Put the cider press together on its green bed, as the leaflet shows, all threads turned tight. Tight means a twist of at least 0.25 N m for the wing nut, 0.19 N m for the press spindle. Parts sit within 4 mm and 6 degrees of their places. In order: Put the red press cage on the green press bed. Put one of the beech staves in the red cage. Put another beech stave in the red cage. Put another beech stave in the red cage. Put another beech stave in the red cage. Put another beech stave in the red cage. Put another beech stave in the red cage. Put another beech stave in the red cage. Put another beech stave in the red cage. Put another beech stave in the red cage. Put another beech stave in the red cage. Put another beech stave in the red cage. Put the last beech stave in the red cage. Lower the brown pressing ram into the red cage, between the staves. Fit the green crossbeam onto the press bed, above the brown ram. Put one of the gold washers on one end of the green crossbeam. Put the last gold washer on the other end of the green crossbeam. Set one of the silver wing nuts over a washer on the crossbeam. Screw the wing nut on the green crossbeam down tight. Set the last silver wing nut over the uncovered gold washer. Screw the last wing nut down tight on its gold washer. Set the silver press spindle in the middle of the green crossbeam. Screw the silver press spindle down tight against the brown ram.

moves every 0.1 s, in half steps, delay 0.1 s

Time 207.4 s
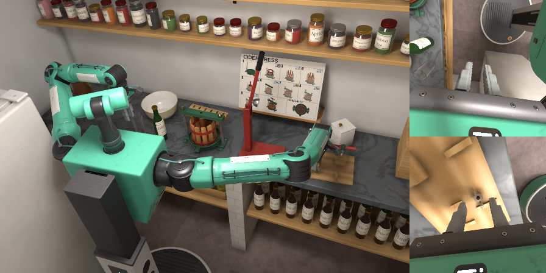C542 R601821541500600500441500419042e556735465 L393737554500600501454501411021e311699597

R498518496500504500500
R499536494500506500500
R499540494
R497530498
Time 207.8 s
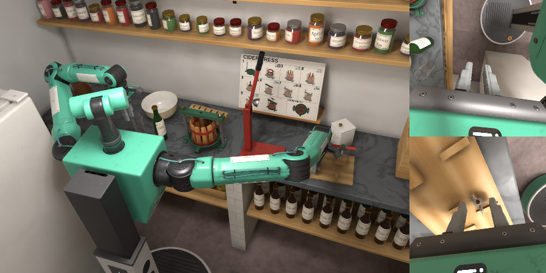C542 R601826540500600500439500421042e556736466 L393737554500600501454501411021e311699597

R497514498
R498502499
hold
R497496500500500500460
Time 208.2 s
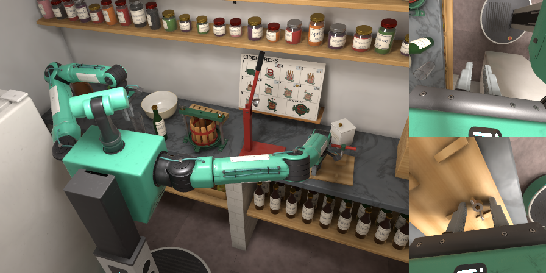C542 R601829540500600500439500421042e556737467 L393737554500600501454501411021e311699597

R496496499500500500460
R496498499500500500460
hold
R498496499500500500471
hold
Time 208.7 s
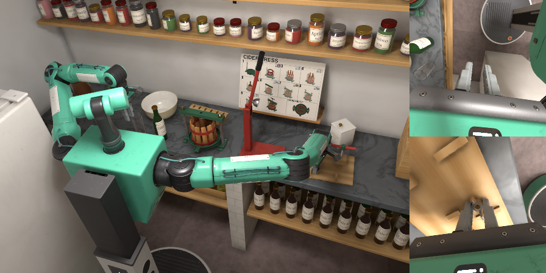C542 R601830540500600500439500421017e556737467 L393737554500600501454501411021e311699597

hold
hold
R497472498e500488500 Le502504501
R493446500
R475424503500496500500
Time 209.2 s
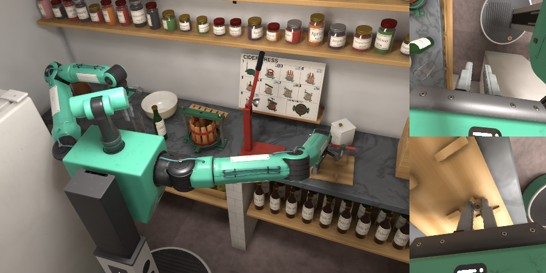C542 R601828540500600500439500421017e556736467 L393737554500600501454501411021e311700597

R450416502499490502500
R424416504499488502500
R404424504499488502500
R390432506500488500500
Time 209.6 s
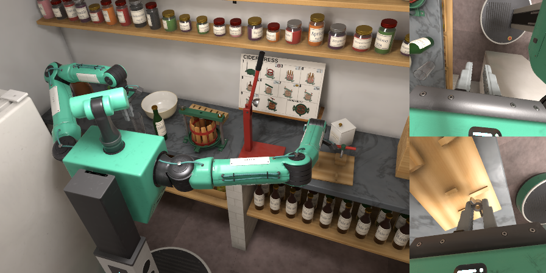C542 R592812541500600500444499417017e556733459 L393737554500600501454501411021e311700597

R384440507500488500500
R379444510500490503500
R376446513500490503500
R375450518499490502500e501484516
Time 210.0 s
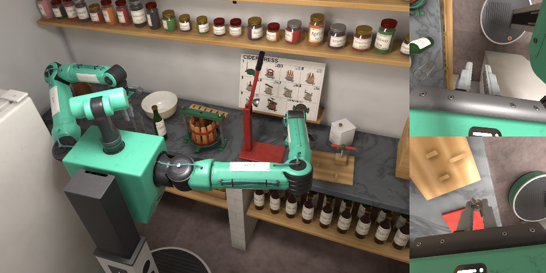C542 R569799543500600500451500413017e555733452 L393737554500600501454501411021e311700597

R376452521499490502500e502478530
R375452525500490503500e502472540
R376454531500490503500e503470552
R378456537500490500500
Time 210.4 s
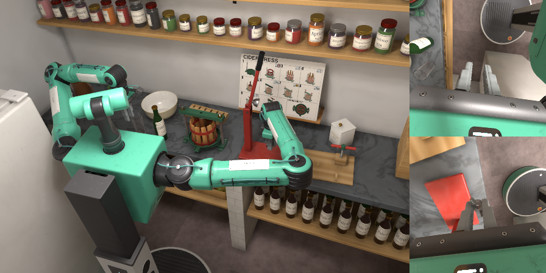C542 R547790547500600500456500410017e555730455 L393737554500600501454501411021e312700597

R379458543500490500500
R383460551502490501500
R388462560502490501500
R394464572499490502500e477450619
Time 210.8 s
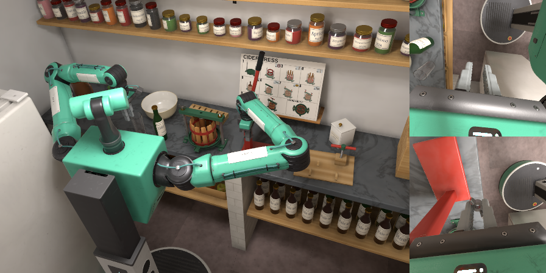C542 R520780557500600501464501407017e555722471 L393737554500600501454501411021e312700597

R401466583499490502500e468450624
R414470595502490501500e458458624
R428476604502490501500e452468619
R448480607500492500500
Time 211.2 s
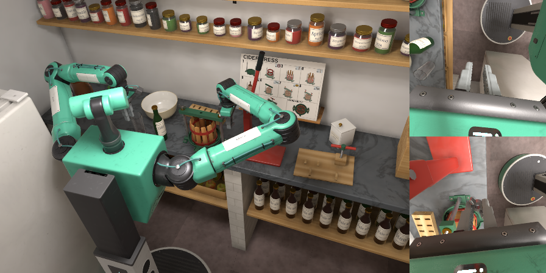C542 R500774575500600500471500404017e549713496 L393737554500600501454501411021e312699597

R464484603501494498500
R480492583503496500500
R491494558503496500500
R499496527
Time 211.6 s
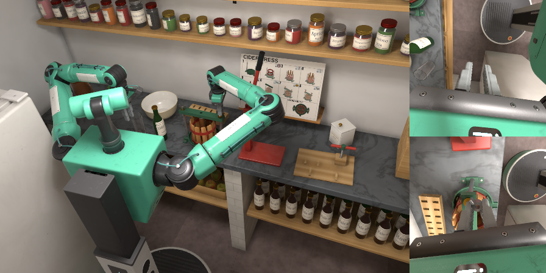C542 R492771596500600499475499403017e539709516 L392737555500600501454501411021e312699597

hold
R501498498
hold
hold
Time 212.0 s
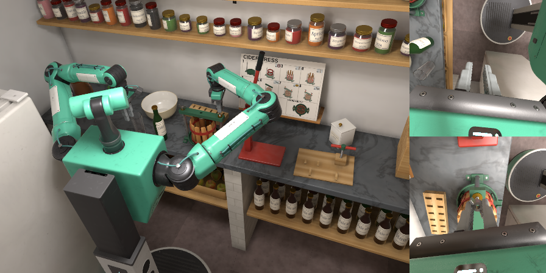C542 R492770600500600500476500403017e538709519 L393737554500600501454501411021e312699597

R497502500500502500500
R496508499500506500500
R496510499500506500500
R496508499500506500500
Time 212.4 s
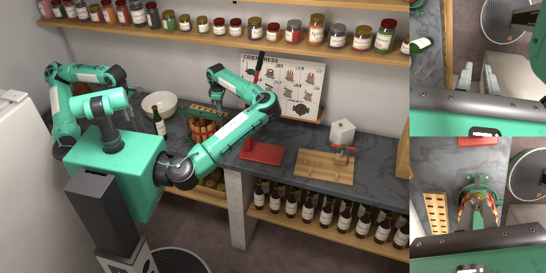C542 R492771600500600500475500403017e537710519 L393737554500600501454501411021e312699597

R494508501500506500500
R496510499
R497510500500502500500
R498510499500502500500
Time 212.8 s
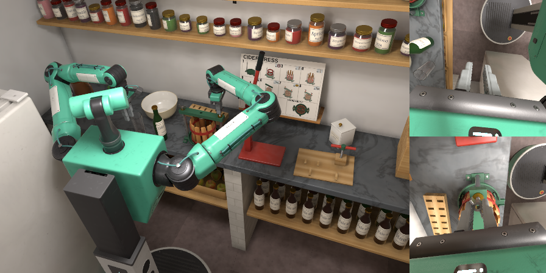C542 R491774601500600500471500404017e537711520 L393737554500600501454501411021e312699597

R498510499
R498510496
R500512497
R498510499
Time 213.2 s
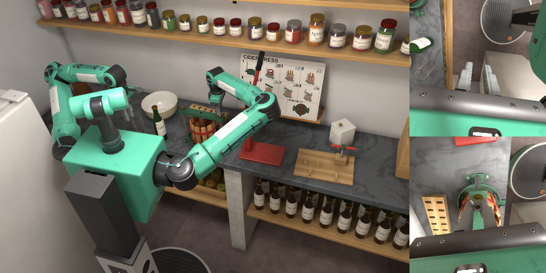C542 R491776601500600500470500405017e537712521 L392737554501600501454501411021e312699597

R498506499
hold
hold
hold
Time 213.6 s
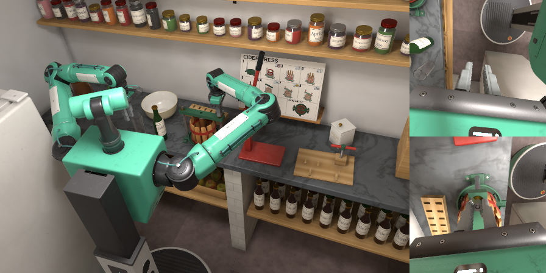C542 R491778601500600500470500405017e537713521 L392737554501600501454501411021e312699597

R501500498500500500518
hold
hold
hold
R496494495500500500525
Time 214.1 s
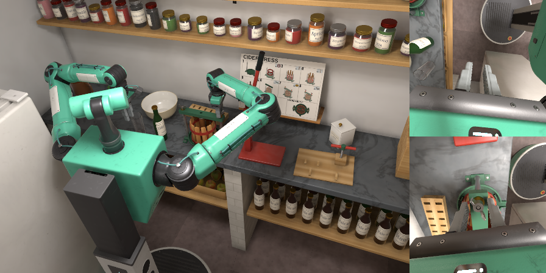C542 R491778601500600500470500405035e537713521 L393737554500600501454501411021e312699597

R496490492
R494484488
R495480484
R504480475e508488483
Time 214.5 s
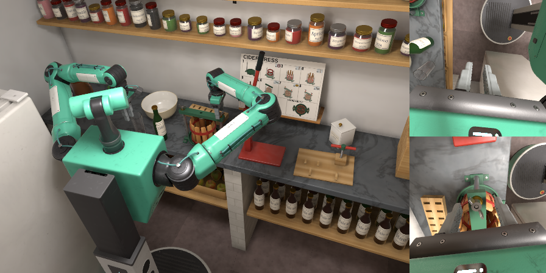C542 R490777600500600500470500405060e538712520 L393737554501600501454501411021e312699597

R522488464500504500500e518492466
R522494451500508500500
R496498439500510500500
R463498449500510500500
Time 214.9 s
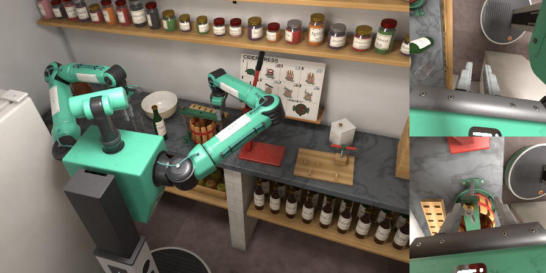C542 R493774593500600500467500405060e541710513 L392737554501600501454501411021e312700597

R437498477500508500500
R434498517500508500500
R451498553500508500500
R486500565500508500500e464496553
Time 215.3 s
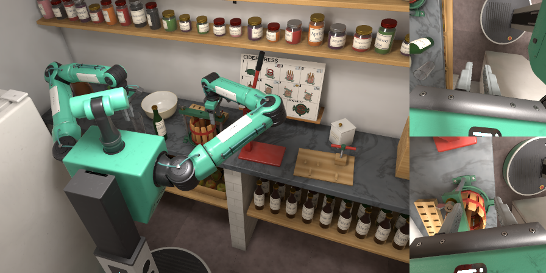C542 R484774588500600501461501408060e540709515 L393736554500600501454501411021e312699597

R530500553500508500500
R559498522500508500500
R566498483502508501500
R545498451503508500500
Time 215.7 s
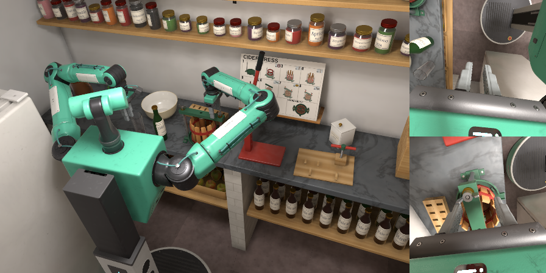C542 R487775599500600499456499410059e537710520 L392737555501600501454501411021e312700597

R504498432501508498500
R464498442500508500500
R437498474499508502500e485488519
R432498513498506499500
